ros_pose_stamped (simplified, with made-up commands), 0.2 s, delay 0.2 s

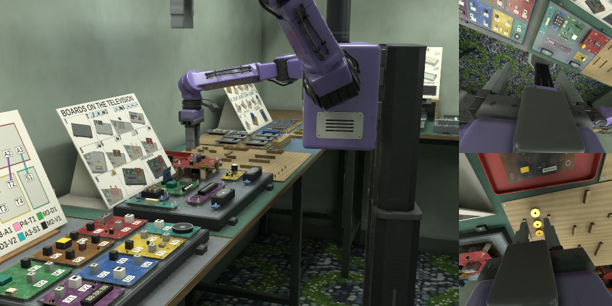R 503 -418 885, -1 0 -100, -21 -98 0, 33. L 407 195 1287, 0 0 -100, 0 -100 0, 94. Base. Camera 133 1513 1275, 12 -97 -21, -99 -13 1
right_pose: {position: {x: 0.5029, y: -0.4179, z: 0.8850}, orientation: {x: -0.994, y: 0.108, z: 0.004, w: 0.001}}
right_gripper: {position: 0.0332}
left_pose: {position: {x: 0.4071, y: 0.1952, z: 1.2870}, orientation: {x: 1.000, y: 0.000, z: 0.000, w: 0.000}}
left_gripper: {position: 0.0940}
base: {forward: 0.0000, left: 0.0000, turn_left: 0.000}

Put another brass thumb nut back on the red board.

right_pose: {position: {x: 0.5040, y: -0.4186, z: 0.8532}, orientation: {x: -0.994, y: 0.108, z: 0.001, w: -0.001}}
left_pose: {position: {x: 0.4073, y: 0.1957, z: 1.2869}, orientation: {x: 1.000, y: 0.000, z: 0.000, w: 0.000}}
